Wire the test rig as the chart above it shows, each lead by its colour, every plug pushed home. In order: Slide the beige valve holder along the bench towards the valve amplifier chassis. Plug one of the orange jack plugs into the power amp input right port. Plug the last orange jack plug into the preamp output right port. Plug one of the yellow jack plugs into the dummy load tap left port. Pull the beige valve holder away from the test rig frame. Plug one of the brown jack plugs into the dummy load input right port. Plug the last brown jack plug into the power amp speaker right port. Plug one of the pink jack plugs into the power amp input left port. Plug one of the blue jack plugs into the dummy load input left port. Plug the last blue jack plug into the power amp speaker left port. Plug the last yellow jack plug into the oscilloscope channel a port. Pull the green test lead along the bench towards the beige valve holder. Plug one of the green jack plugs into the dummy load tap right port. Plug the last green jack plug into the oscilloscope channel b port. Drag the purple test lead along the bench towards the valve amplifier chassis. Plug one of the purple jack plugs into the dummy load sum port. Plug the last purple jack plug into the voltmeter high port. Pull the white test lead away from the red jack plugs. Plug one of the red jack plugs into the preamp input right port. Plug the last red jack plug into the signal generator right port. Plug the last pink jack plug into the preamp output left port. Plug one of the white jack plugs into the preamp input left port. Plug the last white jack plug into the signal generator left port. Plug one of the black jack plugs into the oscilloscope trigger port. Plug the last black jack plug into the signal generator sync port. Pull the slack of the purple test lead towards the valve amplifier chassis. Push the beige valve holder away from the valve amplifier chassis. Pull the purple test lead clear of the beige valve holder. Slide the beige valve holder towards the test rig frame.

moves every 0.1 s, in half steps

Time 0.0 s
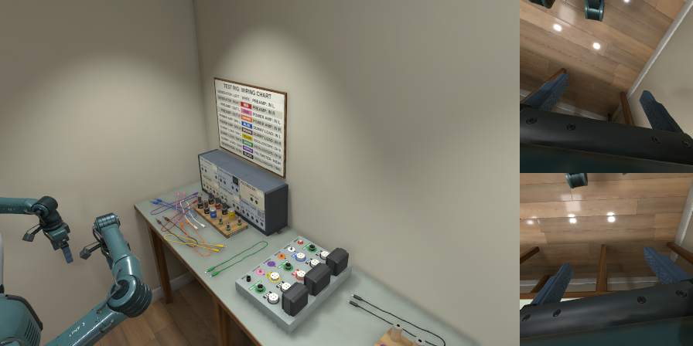C527 R378701453500600501421499561110e419658390 L308704481500600500421500561110e234647476

hold
hold
R496500502500502502500
R492502505503504506500
R487502507505506510500
R483502510507510513500e502498496
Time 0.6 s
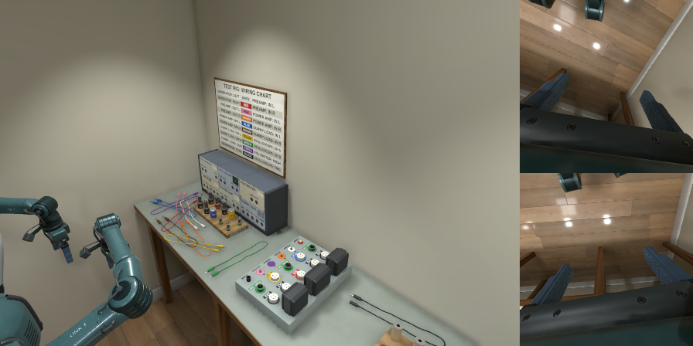C527 R375702454494600503423494564110e419659390 L308704481500600500421500561110e234647476

R477502514507512515500e501496494
R474500519508514519500e504500496
R468498521508518525500e505504493
R466494525511522529500e507504491
R462490528511526531500e507504491
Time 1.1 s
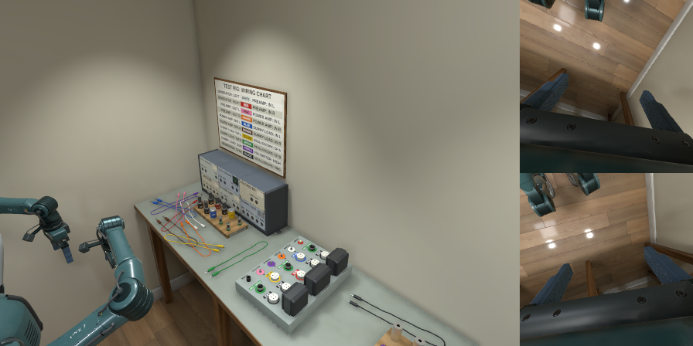C527 R367701460474595514440472575110e420659388 L308704481500600499421500561110e234647476

R461486530509528535500e509506491
R459480534510530541500e509506489
R461470540510534545500e509506489
R466462541508538547500e511508487
R470454545507542554500e511506487
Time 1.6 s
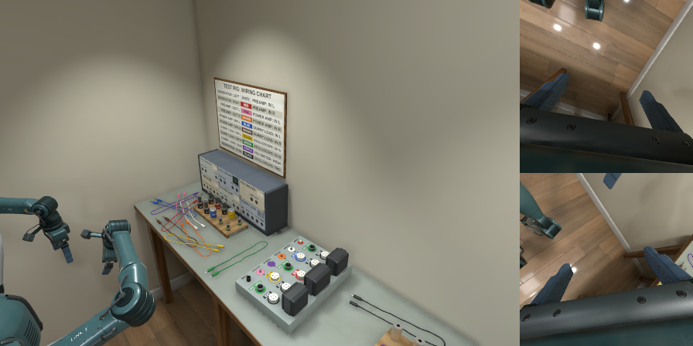C527 R356693470445576535484449584110e423660386 L308704481500600500421500561110e234647476

R476448548505542558500e511506485
R487442551506544560500e511508485
R499434554504548564500e511510485
R513428555502548568500e511508485
R531424555500548570500e511508485
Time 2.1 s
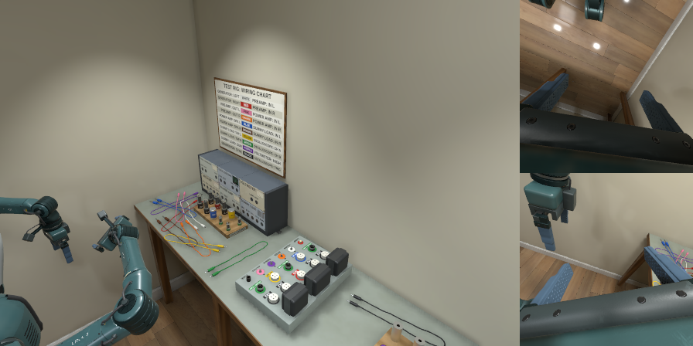C527 R356675485433536565551458576110e425662382 L308704481500600500421500561110e234647476

R549426554501550572500e511510485
R569428550501552576500e512510481
R586432544501550580500
R606438538504550582500
R621448529504552582500
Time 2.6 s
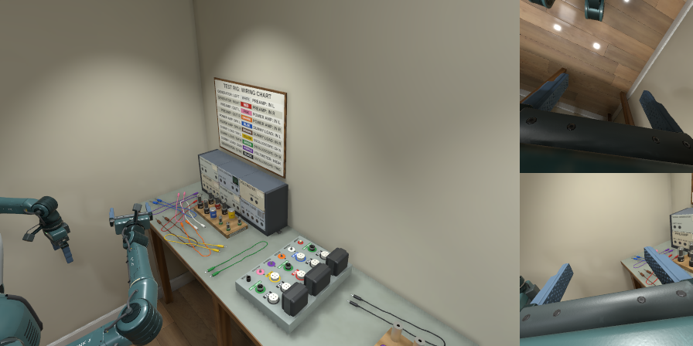C527 R380657497461493592590516540110e429665377 L308704481500600500421500561110e234647476

R632450516504552586500
R626434498507544598500
R607420484508532606500
R580422477508520604500
R566434472507514600500
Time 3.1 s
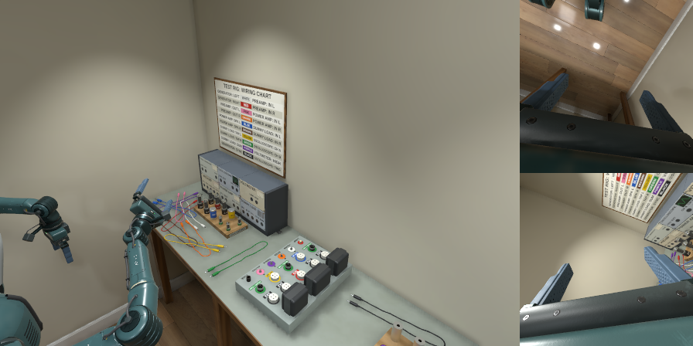C527 R408638494509476597546587517110e430665372 L308704481500600500421500561110e234647476

R558452471505512596500
R549466467503510594500e501498490
R541482466501508592500
R537500468497508593500
R533516471495514595500
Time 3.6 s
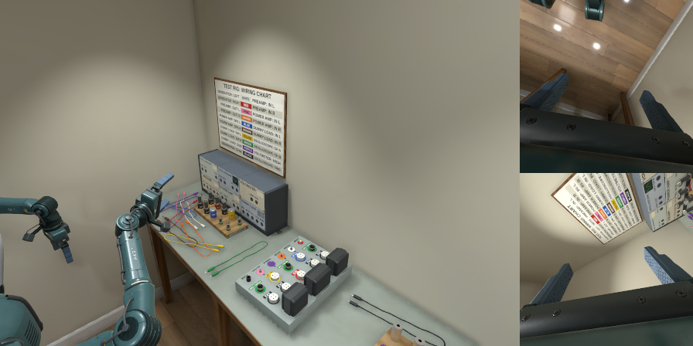C527 R421633485532497595461590517110e431664370 L308704481500600499421500561110e234647476

R527534471491520599500e496490502
R519550470487522598500e496488502
R511556463484526592500e496490502
R508562459481530582500e496494502
R510566455478532570500
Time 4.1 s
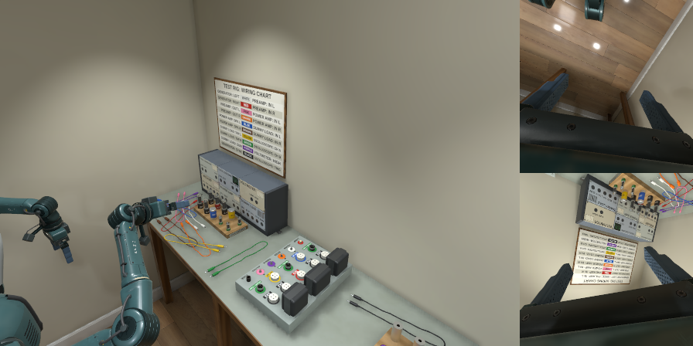C527 R425648475538542582409533526110e430662370 L308704481500600499421500561110e234647476

R514568451475532557500
R515566448474532545500
R513560449473530537500
R508552451475528532500e502508504
R504542453478526528500e502510504
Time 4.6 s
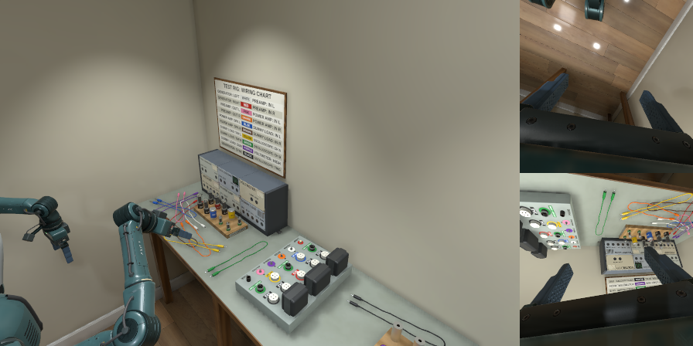C527 R428664462536574558412505548110e430663370 L308704481500600500421500561110e234647476

R502534458482522522500
R501528464484518518500
R499522470485514515500
R498516476487512511500
R498512480491510509500
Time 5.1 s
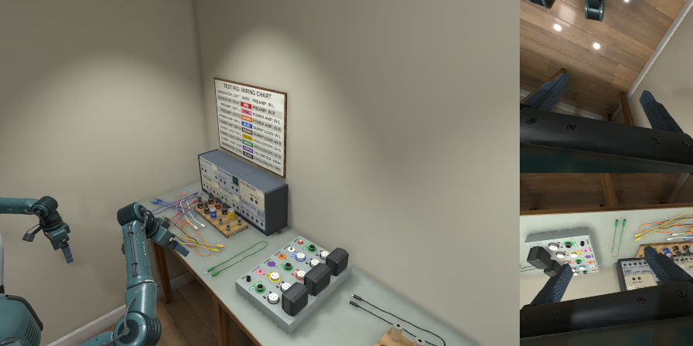C527 R428670453531585541420500560110e431664369 L308704481500600500421500561110e234647476

R499506488
R501504494498502502500
hold
hold
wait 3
L502500500498496498500
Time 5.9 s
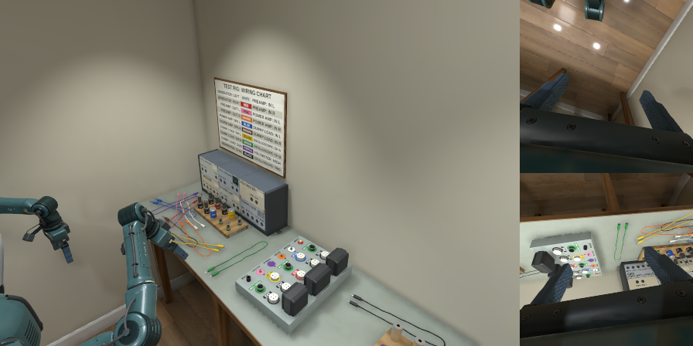C527 R428671452531587540421500561110e431664369 L308704481500600500421500561110e234647476

L504498498495490492500
L506496497493484487500e484508495
L510492495488478483500
R500500500 L516488495484472479500e475510490
L520484496481466474500e469514487
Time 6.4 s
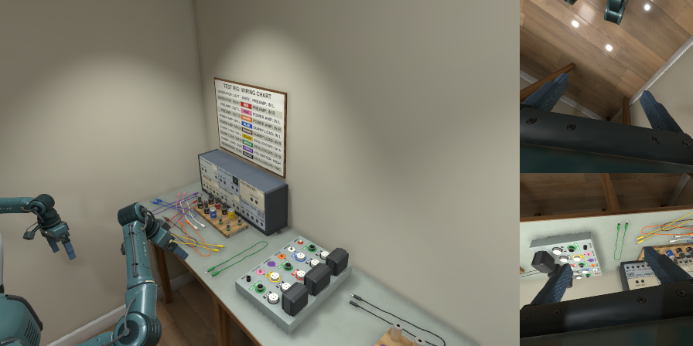C527 R428671452531587540421500561110e431664369 L311703480513599492412516546110e229650474

L524478496477460468500e463522487
L528470497469456465500e461530490
L532460501462452461500e459538490
L535450505456448458500e459544490
L535438509450446454500e459550490
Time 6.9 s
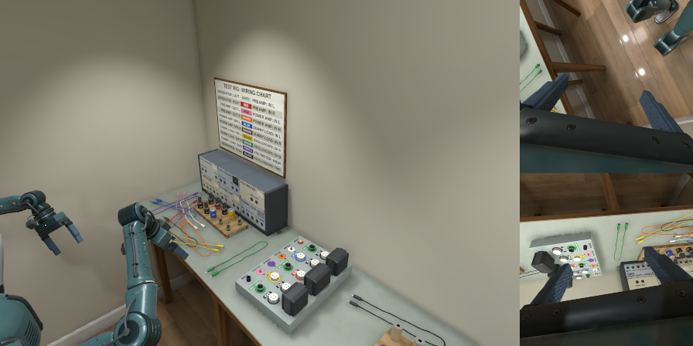C527 R428671452530587540421500561110e431664369 L319693479553582477415553495110e219658471

L534426517441444451500e461558492
L530416525431446448500e465564493
L525408534421450447500e472572499
L518400545413456446500e482576506
L509398555404462445500e489582509
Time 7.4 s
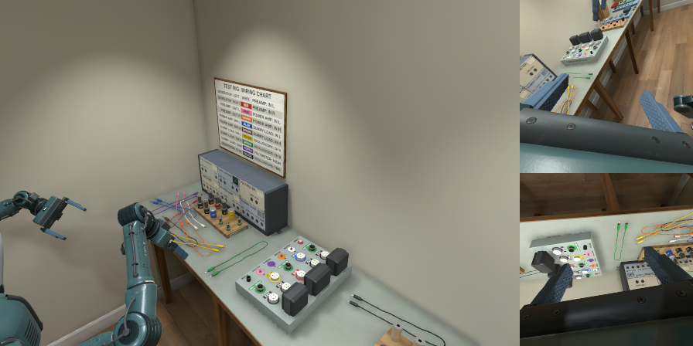C527 R428671452530587540421500561110e431664369 L327669487593527476465552422110e210676470

L502400566395470445500e501582516
L497410573389482446500e512582523
Re500506504 L497424581383492449500e527580528
L504440586379502451500e539576535
L516456585377512453500e554566541
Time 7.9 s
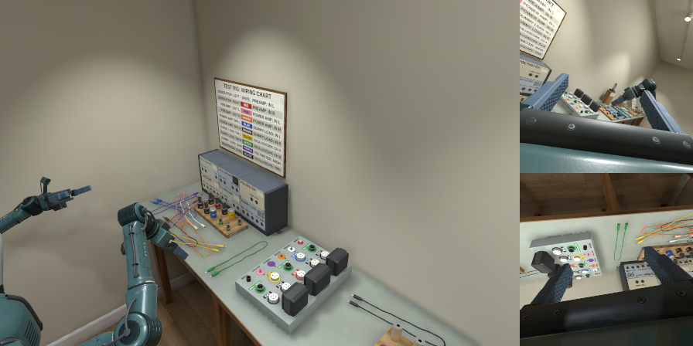C527 R428671452530587540421500561110e431665370 L328646508593463500483459410110e215698477

L533476579376520459500
L554494567376528465500
L573506553377534469500
L590516538375536475500
L600524517378536485500e584498540
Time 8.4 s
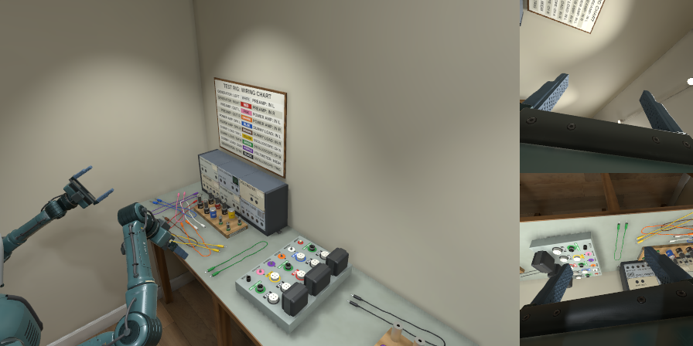C527 R428671452531587540421500561110e431665370 L345645524584455531450414509110e236708490

L602530497381532491500e582476537
L595534481387526498500e577466531
L584540472398518505500e566460524
L567544470407508513500e558454519
L551546469417500520500e556452515
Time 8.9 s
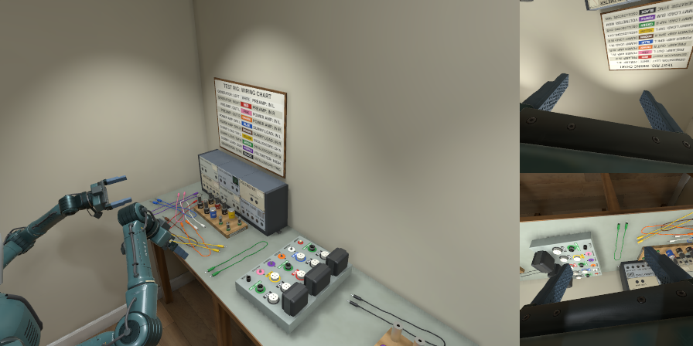C527 R428671452531587540421500561110e431664370 L370654519591495541460468586110e256699498

L536550473426494525500e545444510
Re500496498 L516548480436486530500e537442505
L497544486449480533500e528442501
L483542492457478536500e520442498
L470534499463478536500e520446496
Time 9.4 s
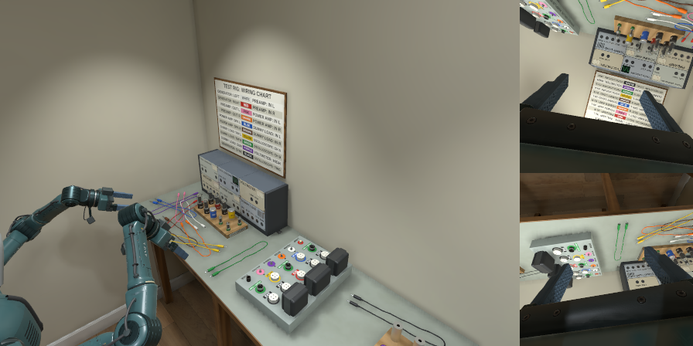C527 R428671452531587540421500561110e431665370 L373667514578544544449505586110e266684499

L462526500469478535500e514450495
L456522500473478535500e509452493
L452514500477478532500e505454491
L452506498480480528500e501458490
L453502496484484526500e501462490
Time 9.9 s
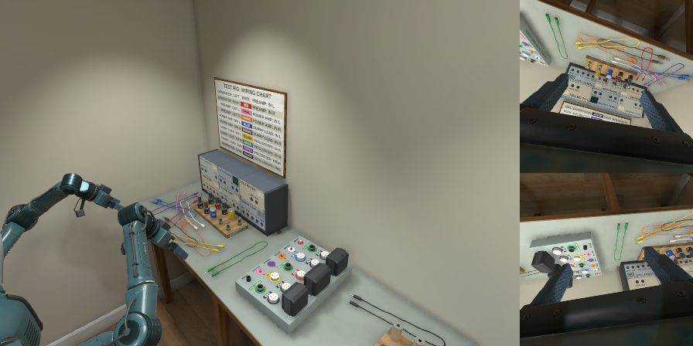C527 R428671452531587540421500561110e431664369 L360672514551575543430506571110e268671497

L455500496488486521500e501470492
L461496496490488517500e501478494
L469496495491490515500e501480494
L478496496493492513500e501482494
L484498497495494509500e500488496
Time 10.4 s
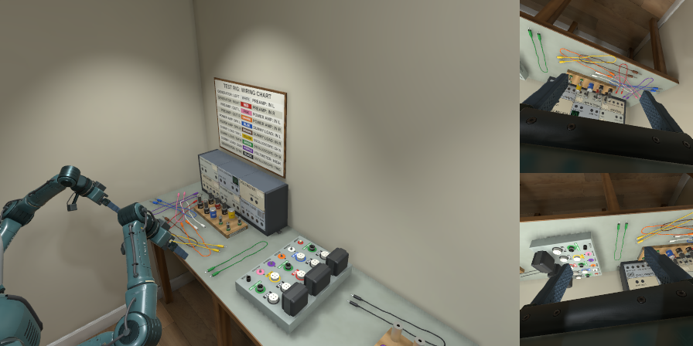C527 R428671452531587540421500561110e431664369 L350671513533586540422501562110e268664495

L492498499
hold
L500500500
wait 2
B501501499
B509505496
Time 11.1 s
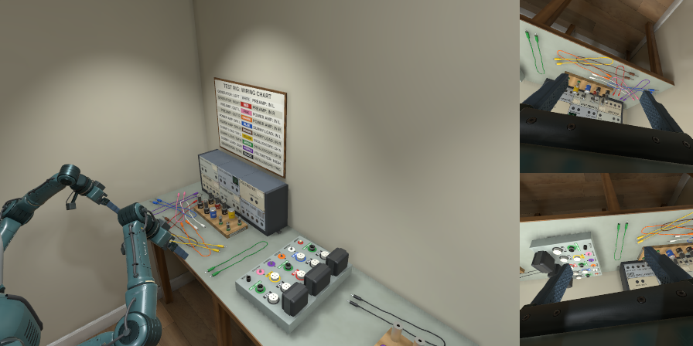C527 R428671452531586540421500562110e431664369 L350671513531586540421500562110e268664495

B521511490
B534517484
B544522479
B548525477
B548524477
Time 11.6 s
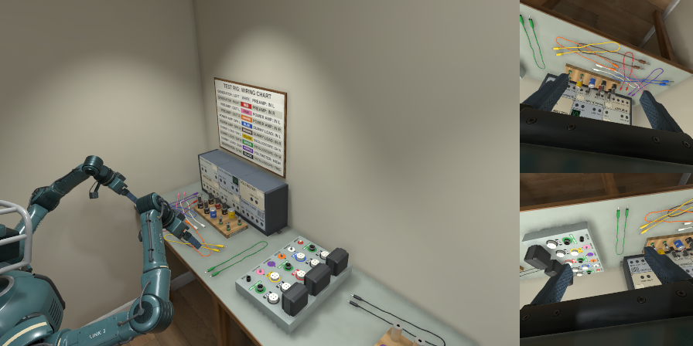C527 R438671467533587537426500567110e434664382 L364671534534587537426500567110e280664518

B541521480
B531516485
B517509492
B507504497
B508506495
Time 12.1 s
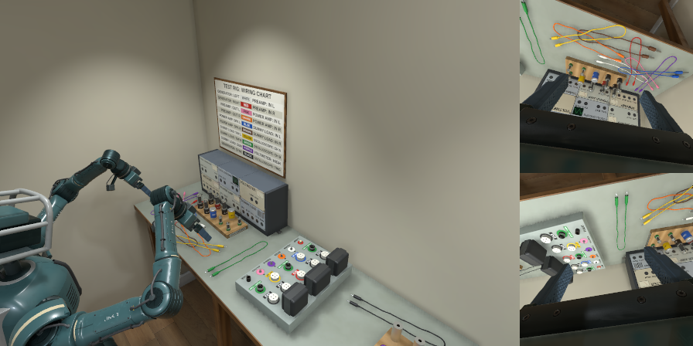C527 R444671475535587536428500570110e438664393 L373671545535587536429500570110e290664535

B519513489
B531521484
B539527481
B542530479
B542529478
